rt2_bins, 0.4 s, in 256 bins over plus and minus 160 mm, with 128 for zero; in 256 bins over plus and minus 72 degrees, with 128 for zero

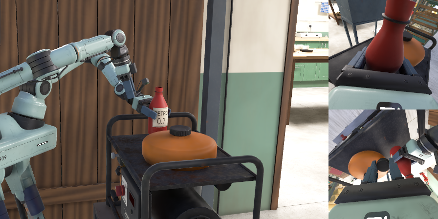R 411 232 1061, 23 20 -95, -42 91 9, 34. L 482 351 967, 94 -19 -28, -20 -98 0, 82. Camera 1278 -1197 1405, -44 87 -23, 89 46 3

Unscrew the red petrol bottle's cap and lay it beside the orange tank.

0 131 124 61 119 140 113 254 153 166 127 128 128 156 61
